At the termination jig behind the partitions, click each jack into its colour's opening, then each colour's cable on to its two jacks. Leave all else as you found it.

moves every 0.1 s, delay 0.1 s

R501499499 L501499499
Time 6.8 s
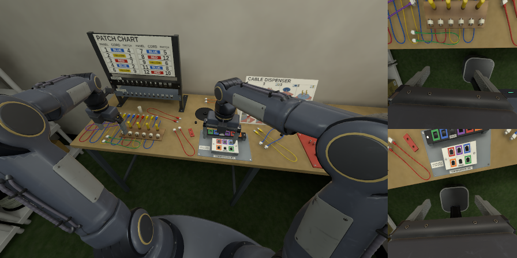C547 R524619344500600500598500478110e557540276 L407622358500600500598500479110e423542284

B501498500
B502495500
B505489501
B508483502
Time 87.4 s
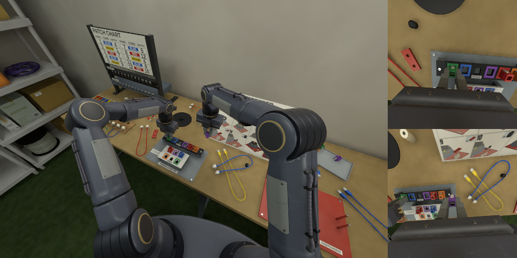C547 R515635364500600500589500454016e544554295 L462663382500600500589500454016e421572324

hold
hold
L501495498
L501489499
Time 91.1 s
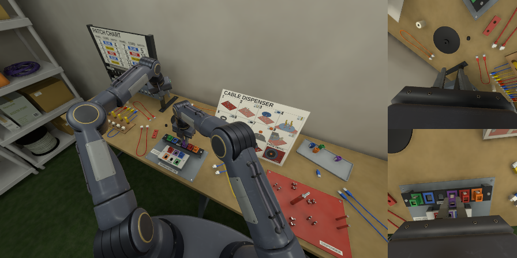C547 R485660371500600500589500454016e523576307 L457619420509591540405519478030e420576326

R501509498
R501510498
R501511498499499500500
R501511499
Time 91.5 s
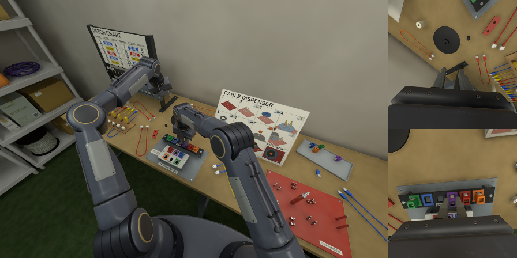C547 R485662371500600500589500454016e523577307 L457619420509591540405519478030e420576326

hold
hold
R501504498
R501501498500500500510
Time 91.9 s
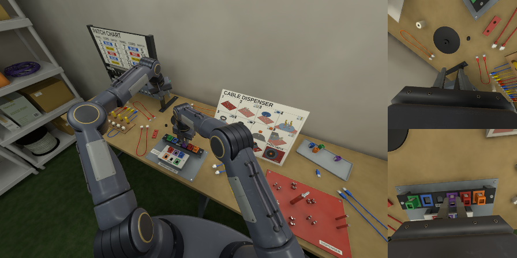C547 R485663371500600499589500455016e523578308 L457620421509591540405519477030e420576326

R501501498500500500508
hold
hold
hold
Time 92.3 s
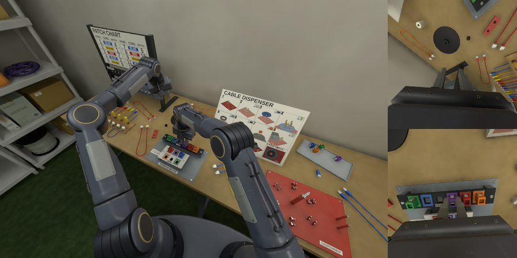C547 R485663371500600499589500455021e523577307 L457619420509591540405519477030e420576326

R501499499
R501498499 L500499497
R501495499 L499499491
R501490499 L497499482
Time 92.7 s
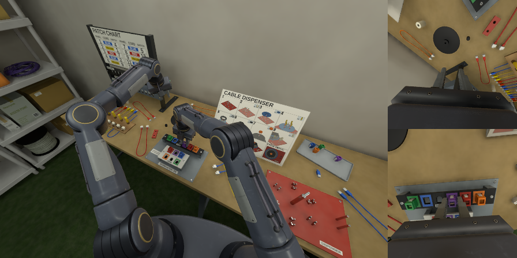C547 R485663371500600499589500455024e523577307 L457620420509591540405519477030e420576325

R501481498 L492498468e478489479
R502473497500499500500 L488498456
R506466492501494500500 L486498449
R511461488501489500506 L487499446
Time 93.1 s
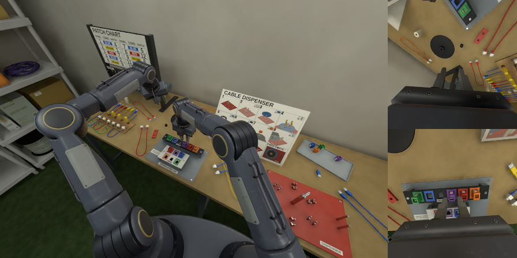C547 R486654370500600499590500456024e524574306 L453619405509591540405519477030e411570316

R515459483501484499500 L489500452
R517461481502481499500 L492500464499500500500e490487471
R514471485501485500500 L495499480
R509482491500491500500 L498499491
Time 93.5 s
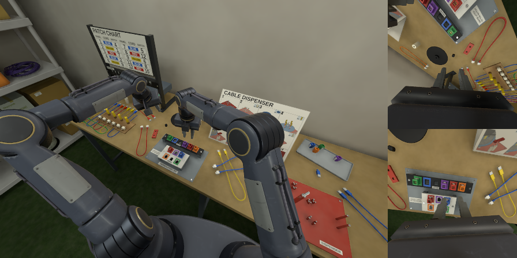C547 R492638364500600502598500478030e531561299 L449619388509591540405519477030e404560298

R505492495500496499500 L500499497
hold
hold
hold
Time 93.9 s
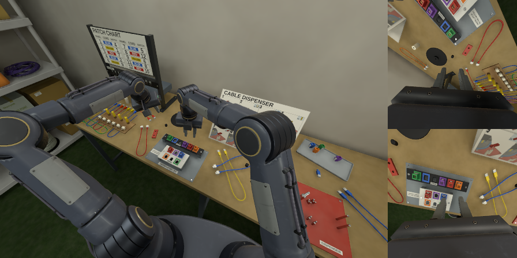C547 R493635362501600502599500484030e534557296 L448619387509591540405519477030e403560296

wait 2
B500497499
B501490496
B502480492
R503499499 B502470488
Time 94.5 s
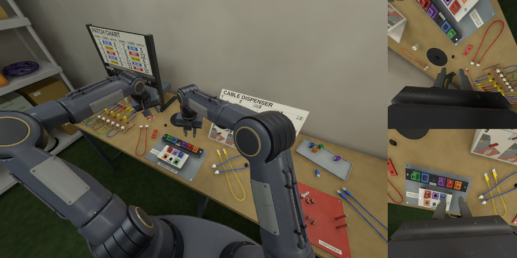C547 R494635362501600502599499484030e535557296 L449619387509591540405519477030e404560296

B503460484
L501499498 B503452480
B504444477
B504439475
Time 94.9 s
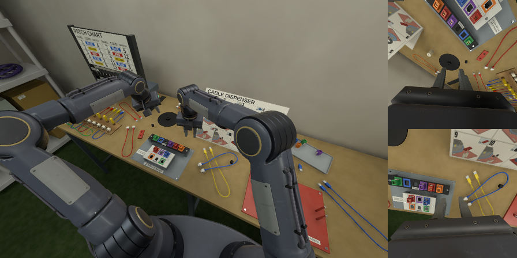C547 R494635362501600502599499484030e535557296 L449619387509591540405519477030e404559296

B504433474
B504432473
B504432472
B504434472
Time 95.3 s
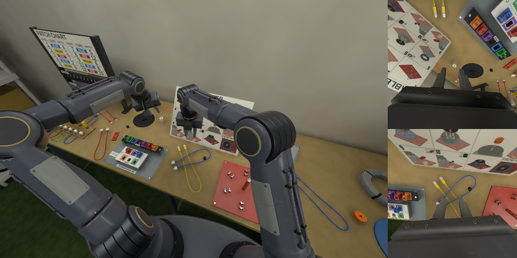C547 R494635362501600502599500484030e534557296 L449619387509591540405519477030e403559296

B503435473
B503440476
B503445478
B504452481
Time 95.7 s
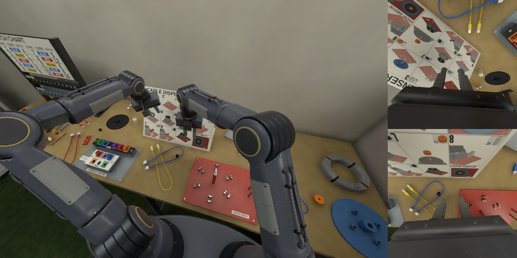C547 R493635362501600502599500484030e533558296 L448619387509591540405519477030e403560296

B503462484
B502473489
B501482493
hold
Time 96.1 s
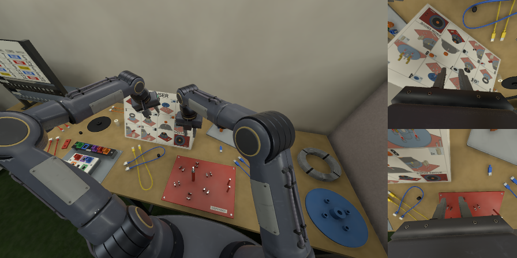C547 R493635362501600502599500484030e533558296 L448619387509591540404519477030e402560296

hold
hold
hold
hold
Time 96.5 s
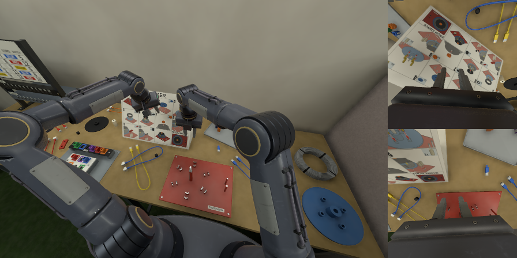C547 R493635362501600502599499484030e534558296 L448620387509591540405519477030e404560296

hold
hold
hold
R506501501501495500500 L507496497498500501500
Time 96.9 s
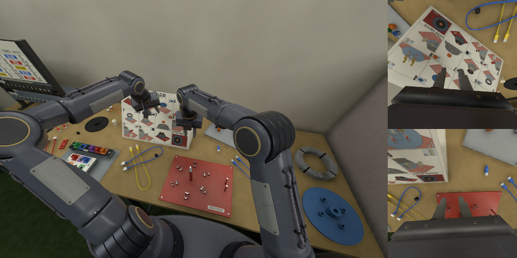C547 R493635362501600502599499484030e534558296 L448619387509591540405519477030e403560296

R514503505501490500500 L516492495494500501500
R526507510501481499500 L530486493489500502500
R535510515502473498500 L540481491485500504500
R541511518503468498500 L547477490483500505500
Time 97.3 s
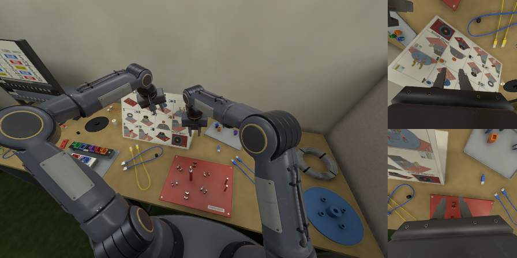C547 R501637366501600504600498505030e537558298 L457615385507596529404514475030e407560302

R542511518503466498500 L549478489482500504500
R543512518503465497500 L549487489487500503500
R544513519503464496500 L548499490493500502500e533509526
R543512519503465496500 L545515493503500500500e517508515
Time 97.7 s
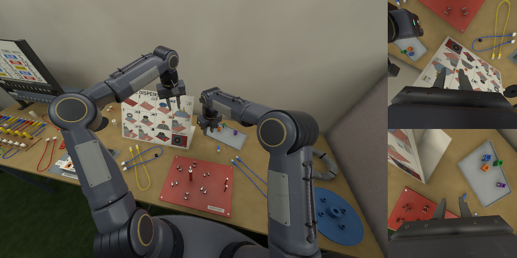C547 R518643374502600509585494552030e548560301 L477609381502600508404504473030e423562317

R544512519502465495500 L544528496510500498500
R543512519502465495500 L542535498514500496500
R544513519502465495500 L542537498516501496500
R544513519503465494500 L540536498516501496500
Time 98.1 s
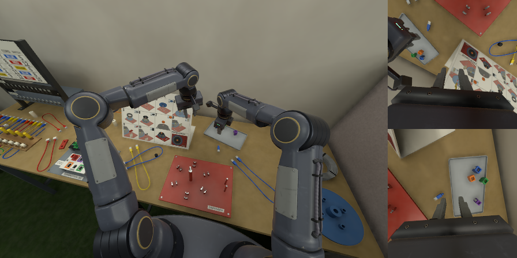C547 R537648383503599513548487587030e560564305 L495621381504598521404510474030e429564322

R544512519503465494500 L536532498514500496500
R542512519502466493500 L526523498510500497500e511507509
R540513518502469493500 L516514498506500498500
R529513513502476495500 L507505499503500499500
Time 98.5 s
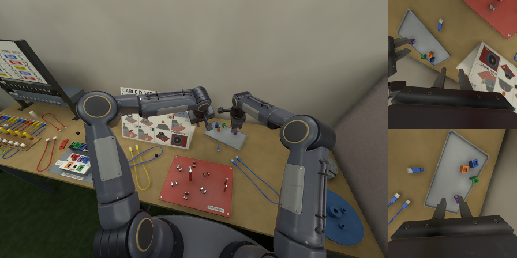C547 R555654392504598518498482598030e570571308 L509633380508592538404518477030e433566325

R520512508501483496500 L502501499
R510510504501491498500
R502508500
R500504499
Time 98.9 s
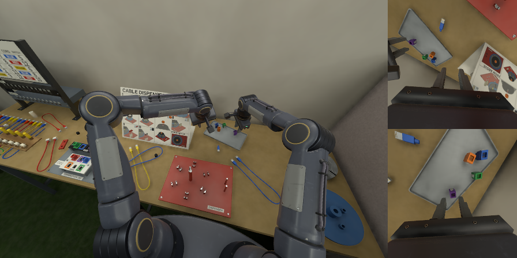C547 R562659395504598520477481595030e575577310 L510634380509591540404519477030e434566325

R500501499
hold
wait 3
R499499498 L499499499
hold
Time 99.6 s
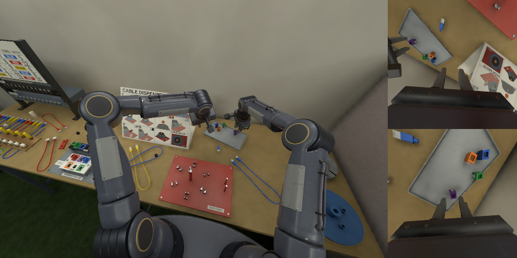C547 R562660395505598520477481596030e575577310 L510634380509591540404519477030e434566325

R499499499 L499499499
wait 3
R499500500
R498503500
R498507502 L500500499
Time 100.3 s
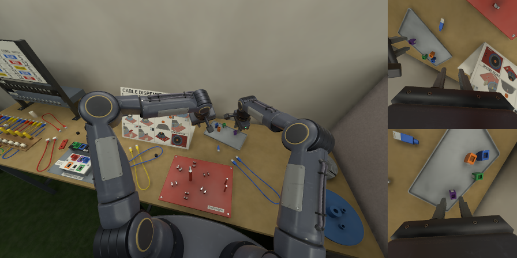C547 R562660396505598520477481596030e574577310 L509634380509591540404519477030e434566325

R499511503
R499514503
R500514502
R501509501
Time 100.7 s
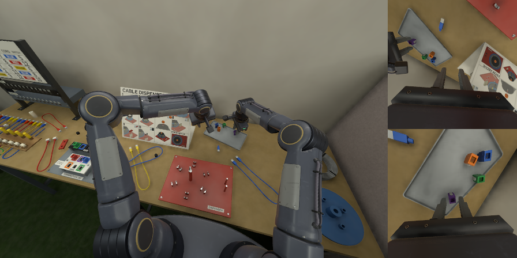C547 R561665397505598520477481596030e574581312 L509634380509591540404519477030e434566325

R501506500
R500502500500499500500
hold
R500499499500500500500
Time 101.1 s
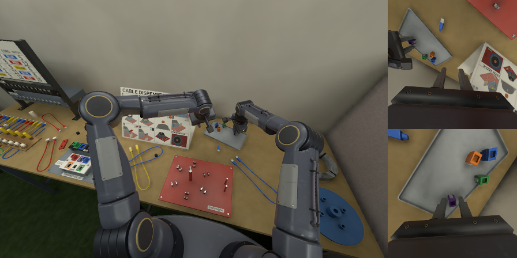C547 R562668398505598520477481596030e573583313 L509634380509591540404519477030e434566325

R500499498500500500470
hold
hold
hold
hold
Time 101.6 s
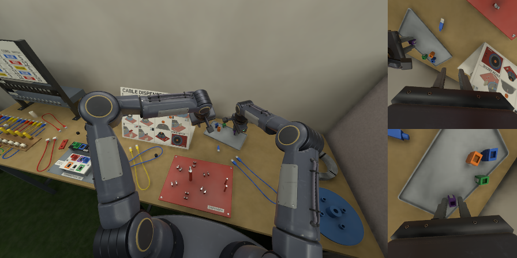C547 R562668397504598520477481595020e574583313 L509634380509591540404519477030e434566325

hold
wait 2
R500494499
R499487498500501500500
R499478495500502500500
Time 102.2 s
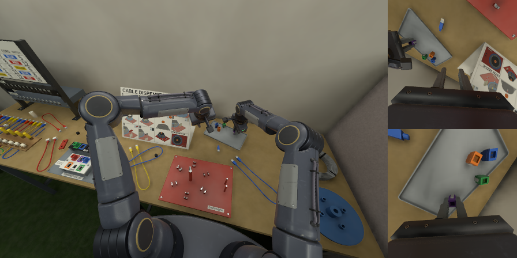C547 R562668397504598520477482595016e573583313 L509634380509591540404519477030e434566325

R499472492500504501500
R499473485499511503500
R498478478498520505500 L501499500
R497482471498528506500 L505502503
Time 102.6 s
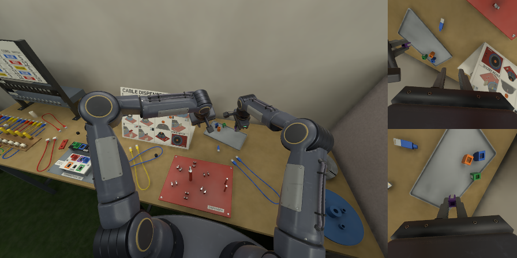C547 R561657394504598519485482597016e574576310 L509634380509591540404519477030e434566325

R497487468497531506500 L511507508
R497489466497534507500 L523513516
R497489466496535506500 L532518524
R497488466496535506500 L538522528
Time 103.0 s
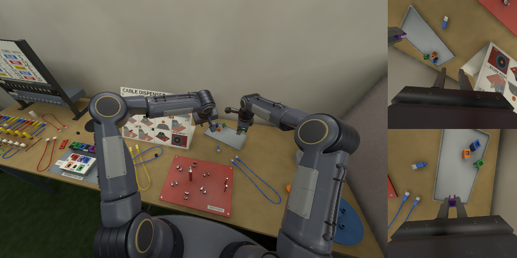C547 R560651382503599515531485594016e575564302 L515637385509591540404519477030e439570329

R497489466496534505500 L539523530
R497488465496535505500 L542524531e548536518
R497489466496534504500 L540522530e548537513
R497489466496534504500 L538523528
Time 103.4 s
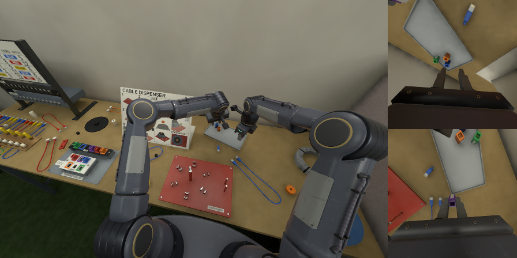C547 R559647367500600508574494567016e573555293 L531648398508592539404519477030e458583338

R497488466495535503500 L534522526
R497488466495535502500 L524519518
R496489466495534502500 L513515510
R496488466495534502500 L505510504
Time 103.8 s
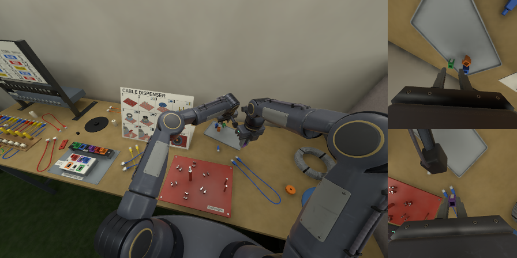C547 R557642353499600502598501521016e571547283 L545658408508592539404518477030e477596339

R496488466495535501500 L502506501
R496488466495535500500
R496489468494533500500
R497491473495527500500
